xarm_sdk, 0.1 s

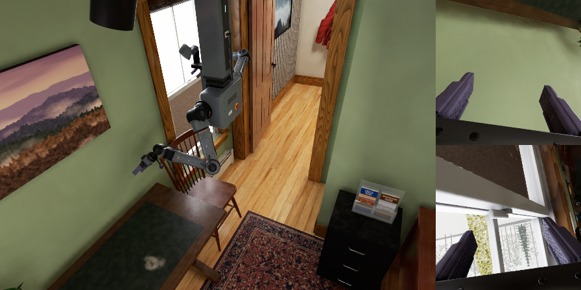R 521 -453 1350, 42 75 -51, -87 49 0, 94. L 325 588 1119, 51 63 -59, -34 78 53, 94. Base. Camera -871 1453 2287, 43 -68 -60, -87 -49 -8
right.set_servo_cartesian([521.4, -452.7, 1349.6, -179.8, 59.5, -118.9])
right.set_gripper_position(850)
left.set_servo_cartesian([324.8, 588.1, 1118.8, 138.1, 37.6, 174.9])
left.set_gripper_position(850)
base.move(0.0, 0.0, 0.0)

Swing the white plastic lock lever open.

right.set_servo_cartesian([537.5, -429.8, 1336.0, -180.3, 59.9, -117.1])
left.set_servo_cartesian([324.7, 588.0, 1118.6, 138.1, 37.6, 174.9])
